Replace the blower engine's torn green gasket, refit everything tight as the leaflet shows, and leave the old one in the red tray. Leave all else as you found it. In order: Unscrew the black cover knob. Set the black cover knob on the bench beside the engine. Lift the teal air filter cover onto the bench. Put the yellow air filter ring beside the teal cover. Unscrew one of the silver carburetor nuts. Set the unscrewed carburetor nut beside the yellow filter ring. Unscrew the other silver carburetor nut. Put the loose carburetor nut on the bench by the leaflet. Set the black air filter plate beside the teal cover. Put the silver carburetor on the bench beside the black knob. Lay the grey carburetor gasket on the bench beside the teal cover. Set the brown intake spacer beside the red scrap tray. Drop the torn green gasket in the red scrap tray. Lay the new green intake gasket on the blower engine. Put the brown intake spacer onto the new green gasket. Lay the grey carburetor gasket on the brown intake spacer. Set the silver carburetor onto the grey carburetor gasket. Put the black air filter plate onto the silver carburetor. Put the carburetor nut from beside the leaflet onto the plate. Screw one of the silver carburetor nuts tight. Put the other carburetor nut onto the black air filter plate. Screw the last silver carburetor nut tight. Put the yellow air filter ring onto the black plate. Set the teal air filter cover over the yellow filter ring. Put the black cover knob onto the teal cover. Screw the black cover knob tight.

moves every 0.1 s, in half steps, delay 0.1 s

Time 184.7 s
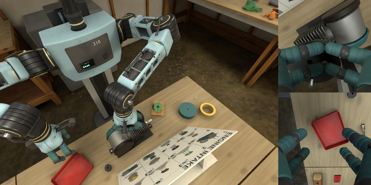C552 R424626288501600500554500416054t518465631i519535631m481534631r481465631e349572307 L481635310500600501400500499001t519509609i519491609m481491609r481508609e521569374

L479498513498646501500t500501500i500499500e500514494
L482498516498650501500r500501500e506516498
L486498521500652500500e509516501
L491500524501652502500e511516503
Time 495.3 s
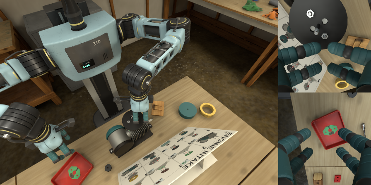C552 R423626288500600500554500416042t518471631i519529631m481528631r481471631e349575306 L494626320500600499498501600007t519512609i519488609m481488609r481512609e535576385

hold
hold
hold
hold
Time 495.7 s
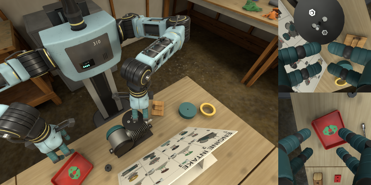C552 R423626288500600500554500416042t518471631i519529631m481528631r481471631e349575306 L494622320500600500498500600007t519512609i519488609m481488609r481512609e534574385

L513502506t500512500i500489501m500488500r500512500
L526506510t500522507i500478508m500478508r500522508
L553516521t500528518i500467522m500467522r500533522
L576524528t500528519i500468520m500469520r500531520
L598534536502498499500m500478513r500522513e539516557
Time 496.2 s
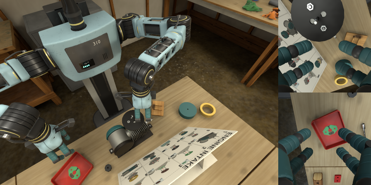C552 R423626288500600500554500416042t518471631i519529631m481528631r481471631e349575306 L498623321500600500498500600045t519531618i519470618m481470618r481530618e536575387

L611540540t500511505
L618546542
L621548543
L621550543
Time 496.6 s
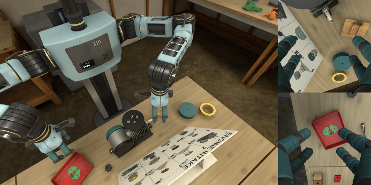C552 R423626288500600500554500416042t518471631i519529631m481528631r481471631e349576306 L515630326500600500497500600087t519551631i519448631m481448631r481552631e543579397

L621552543499498498500
L621552543e520522557
L621550543e516518556
L621550543e512516544
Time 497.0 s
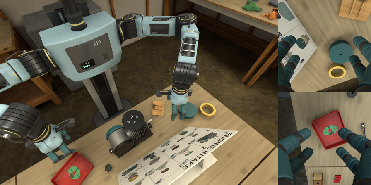C552 R423626288500600500554500416042t518471631i519529631m481528631r481471631e349575306 L535638333500600500497500600088t519552631i519448631m481448631r481552631e548584408

L621550543
L621550543
L619550544500498500500
L621550543
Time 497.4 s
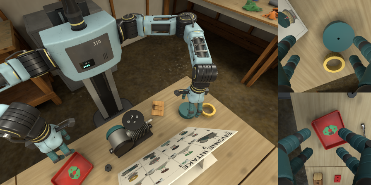C552 R423626288500600500554500416042t518471631i519529631m481528631r481471631e349575306 L555647339500600500497500600088t519552631i519448631m481448631r481552631e550587416

L618550542499498498500
L611546540
L599542535
L576532528
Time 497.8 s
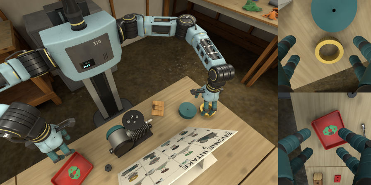C552 R423626288500600500554500416042t518471631i519529631m481528631r481471631e349575306 L574655346499600500496500600088t519552631i519448631m481448631r481552631e551590418

L554522518e498504486
L528510510
hold
hold
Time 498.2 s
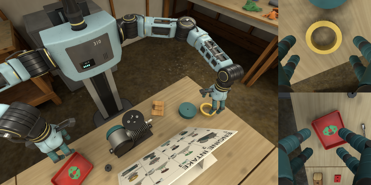C552 R424626288500600500554500416042t518471631i519529631m481528631r481471631e349575306 L585660350500600500495500600088t519552631i519448631m481448631r481552631e550592417

hold
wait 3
L496498499
hold
hold
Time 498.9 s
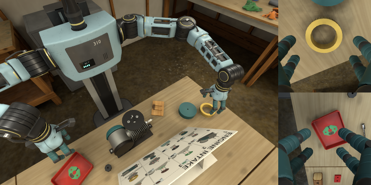C552 R423626288500600500554500416042t518471631i519529631m481528631r481471631e349575306 L586660349500600500495500600088t519552631i519448631m481448631r481552631e550592417

hold
hold
L499508503
L499520503500498500500
L498540501
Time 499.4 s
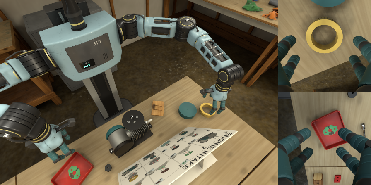C552 R423626288500600500554500416042t518471631i519529631m481528631r481471631e349575306 L585660349500600500495500600088t519552631i519448631m481448631r481552631e550592417

L498554501
L498560501
L499556503
L499544503
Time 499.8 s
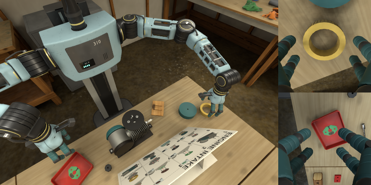C552 R423626288500600500554500416042t518471631i519529631m481528631r481471631e349575306 L585668349500600500495500600088t519552631i519448631m481448631r481552631e550595415

L498532501
hold
hold
hold
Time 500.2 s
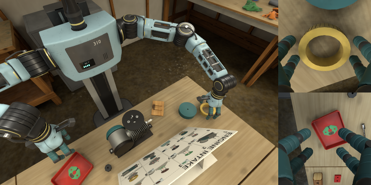C552 R423626288500600500554500416042t518471631i519529631m481528631r481471631e349575306 L585674349500600500495500600088t519552631i519448631m481448631r481552631e549598414

hold
Lt500493500i500507500m500506500r500494500
Lt500488492i500513492m500512492r500488494
Lm500512492r500488492
Lm500507494r500494495
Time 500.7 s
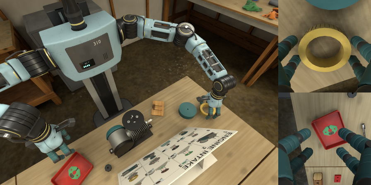C552 R423626288500600500554500416042t518471631i519529631m481528631r481471631e349575306 L585674349500600500495500600076t519545630i519453630m481453630r481547631e549598414

Lt500497502i500505502m500505502r500496502
Lt500493504i500511504m500511504r500490504
L499498503t500489503i500517503m500517503r500483503
L499490503t500488500i500517500m500517500r500482500
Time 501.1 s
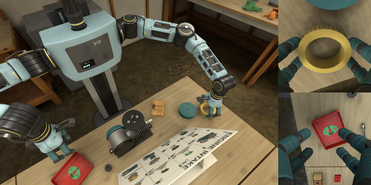C552 R423626288500600500554500416042t518471631i519529631m481528631r481471631e349575306 L585674349500600500495500600068t519542626i519458627m481457627r481543628e549598414

L499478503i500517499m500517499
L499460503
L499444503i500518498
L498442501
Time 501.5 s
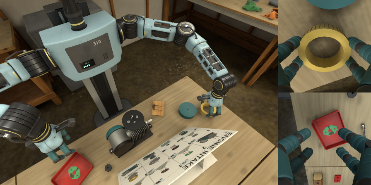C552 R423626288500600500554500416042t518471631i519529631m481528631r481471631e349575306 L585672349500600500495500600067t519541627i519458628m481458629r481542630e550597415

L498452501
L498468501
hold
hold
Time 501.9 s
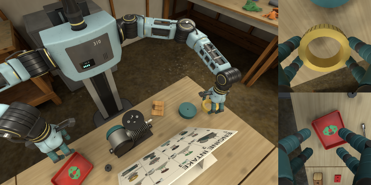C552 R423626288500600500554500416042t518471631i519529631m481528631r481471631e349575306 L585664349500600500495500600067t519541627i519458628m481458629r481542630e550594416

hold
hold
L487492498500498500500
L475486493
L449472485500494500500e503482501
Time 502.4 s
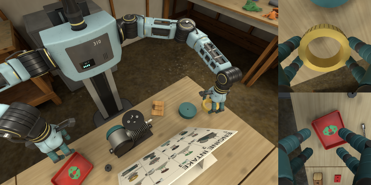C552 R423626288500600500554500416042t518471631i519529631m481528631r481471631e349575306 L585663349500600500494500600067t519541627i519458628m481458629r481542630e550594416

L428460477500490500500
L405446472500486500500
L391438468501484502500
L384434466501482502500
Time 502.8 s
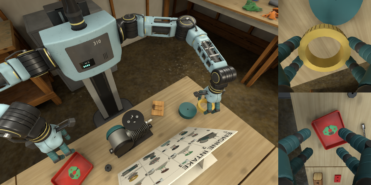C552 R423626288500600500554500416042t518471631i519529631m481528631r481471631e349575306 L575658346501600500490500599067t519541627i519458628m481458629r481542630e550591418

L381434462501482502500
L381432462501482502500e495474470
L379434463501482502500e492470463
L379432463501482502500
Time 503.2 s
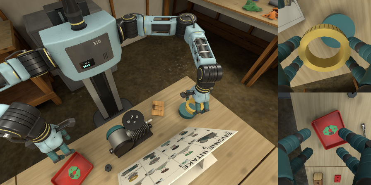C552 R423626288500600500554500416042t518471631i519529631m481528631r481471631e349575306 L556647340500600500480500598067t519541627i519458628m481458629r481542630e550587416

L379432463501484502500
L379432463501484502500
L379432463500482500500
L379432463500482500500e474464437
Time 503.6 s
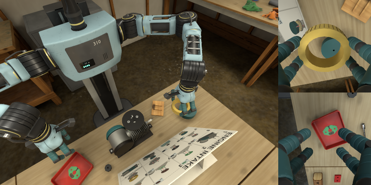C552 R423626288500600500554500416042t518471631i519529631m481528631r481471631e349575306 L537636334500600500470500595067t519541627i519458628m481458629r481542630e548582409

L381434462500482500500
L381434462501484502500
L381434462499482503500
L379436463499482503500
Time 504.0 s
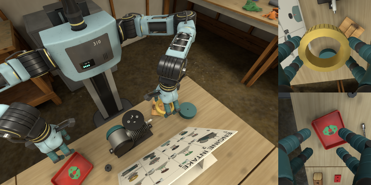C552 R423626288500600500554500416042t518471631i519529631m481528631r481471631e349575306 L517625327501600500461500592067t519541627i519458628m481458629r481542630e543577399

L379440463498482501500e443464428
L380460465501484502500e440468429
L387482467500484500500
L410514474500488500500
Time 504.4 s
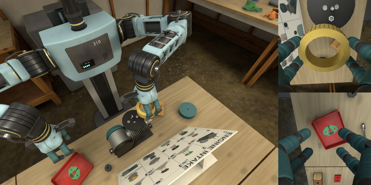C552 R423626288500600500554500416042t518471631i519529631m481528631r481471631e349575306 L498616321500600500451500587067t519541627i519458628m481458629r481542630e535571387

L438538482498490501500
L468548491
L487544500
L497528503
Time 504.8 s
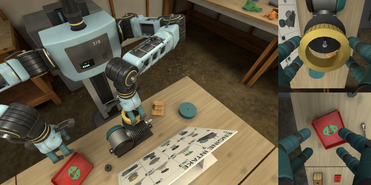C552 R423626288500600500554500416042t518471631i519529631m481528631r481471631e349575306 L485620317500600501446500584067t519541627i519458628m481458629r481542630e528571380

hold
hold
hold
hold
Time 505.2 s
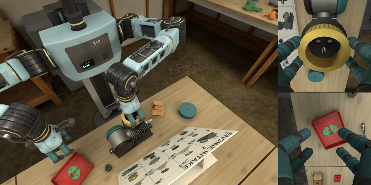C552 R423626288500600500554500416042t518471631i519529631m481528631r481471631e349575306 L484624317500600500446500584067t519541627i519458628m481458629r481542630e529573379

hold
hold
L503500503
L504500505
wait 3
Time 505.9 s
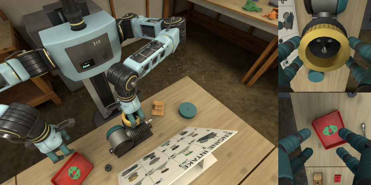C552 R423626288500600500554500416042t518471631i519529631m481528631r481471631e349575306 L485624317500600500446500584067t519541627i519458628m481458629r481542630e529573380

hold
L501504502
L501512502
L501518502
L501520502
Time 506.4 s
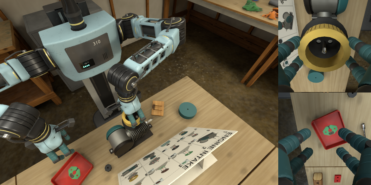C552 R423626288500600500554500416042t518471631i519529631m481528631r481471631e349575306 L485625317500600500446500584067t519541627i519458628m481458629r481542630e529573380

L499518503
L499516503
L499512503
hold
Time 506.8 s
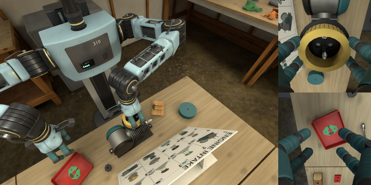C552 R423626288500600500554500416042t518471631i519529631m481528631r481471631e349575306 L485628317500600500446500584067t519541627i519458628m481458629r481542630e529575379

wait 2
Lt500492500i500513499m500513499r500487499
Lt500497500i500504500m500504500r500496500
Lt500501502i500499502m500499502r500501502
Lt500503504i500497503m500497503r500503502
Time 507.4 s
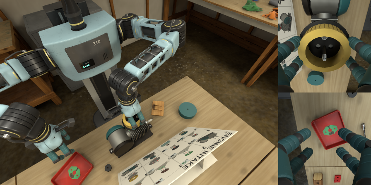C552 R423626288500600500554500416042t518471631i519529631m481528631r481471631e349575306 L485629317500600500446500584067t519541628i519458628m481458629r481542630e529575379

Lt500505503i500495502m500495502r500505501
Lt500517502i500483501m500483501r500517500
Lt500514500i500486500m500486500r500514500
L501498504t500510500i500490500m500490500
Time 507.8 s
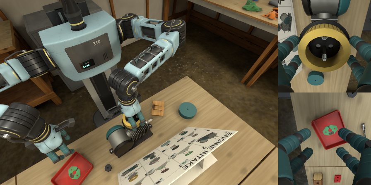C552 R423626288500600500554500416042t518471631i519529631m481528631r481471631e349575306 L485629317500600500446500584082t519549631i519451631m481451631r481549631e529575379

hold
hold
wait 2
L501496502
L501486502
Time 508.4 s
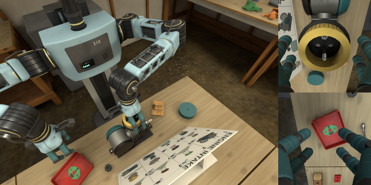C552 R423626288500600500554500416042t518471631i519529631m481528631r481471631e349575306 L485629317500600500446500584102t519559631i519441631m481441631r481559631e529575379

L504472505
L523454514
L548448525e524476534
L580462540
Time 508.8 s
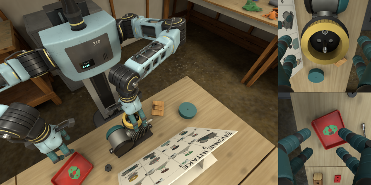C552 R423626288500600500554500416042t518471631i519529631m481528631r481471631e349575306 L487624318500600500446500584102t519559631i519441631m481441631r481559631e530574380

L604486551
L619520557
L621548558
L617568557
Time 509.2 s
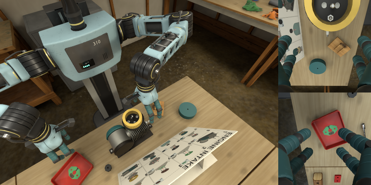C552 R423626288500600500554500416042t518471631i519529631m481528631r481471631e349575306 L503622325500600499446500584102t519559631i519441631m481441631r481559631e538573391

L612576557e543534581
L610578555
L612578555
L612578555
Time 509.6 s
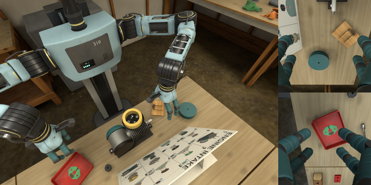C552 R423626288500600500554500416042t518471631i519529631m481528631r481471631e349576306 L522634333499600500446500584102t519559631i519441631m481441631r481559631e546579404

L612578555
L609578553
L609578553
L602574551e506522544
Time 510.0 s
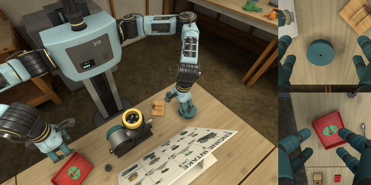C552 R423626288500600500554500416042t518471631i519529631m481528631r481471631e349576306 L540647341499600500446500584102t519559631i519441631m481441631r481559631e550586416

L595568547
L575552537
L553538527
L530520516
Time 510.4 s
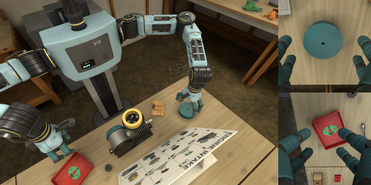C552 R423626288500600500554500416042t518471631i519529631m481528631r481471631e349575306 L555658348499600500446500584102t519559631i519441631m481441631r481559631e551589423

hold
hold
hold
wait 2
L498498501
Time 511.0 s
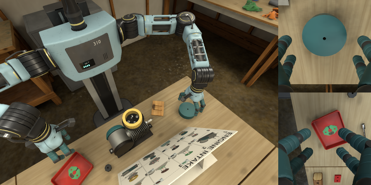C552 R423626288500600500554500416042t518471631i519529631m481528631r481471631e349575306 L558660350500600500446500584102t519559631i519441631m481441631r481559631e551590425

L496498499
hold
L496498499
hold
hold
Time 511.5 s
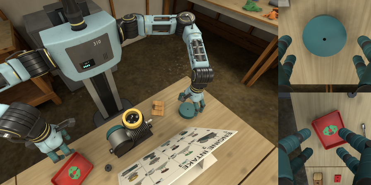C552 R423626288500600500554500416042t518471631i519529631m481528631r481471631e349575306 L558660349500600500446500584102t519559631i519441631m481441631r481559631e551590424

hold
L499508503
L499520503
L499538503
L499552503
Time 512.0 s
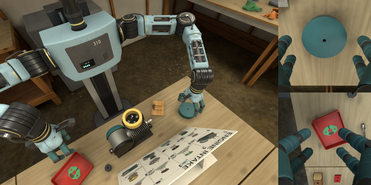C552 R423626288500600500554500416042t518471631i519529631m481528631r481471631e349575306 L558662349500600500446500584102t519559631i519441631m481441631r481559631e551590424

L499560503
L499556503
L498544501
L498530501
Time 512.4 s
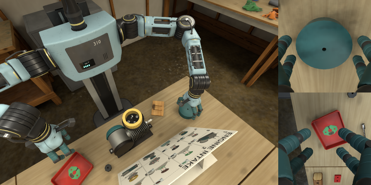C552 R423626288500600500554500416042t518471631i519529631m481528631r481471631e349575306 L558671349500600500446500584102t519559631i519441631m481441631r481559631e551594423

L499518503
L499508503
hold
hold
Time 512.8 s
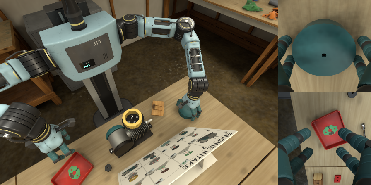C552 R423626288500600500554500416042t518471631i519529631m481528631r481471631e349575306 L558674349500600500446500584102t519559631i519441631m481441631r481559631e551595422

hold
Lt500489500i500511500m500511500r500489500
Lt500498500i500505501m500504501r500496501
Lt500494501i500511502m500510502r500490502
Lt500496500i500505500m500503500r500496500
Lt500497499i500503499m500502499r500498499
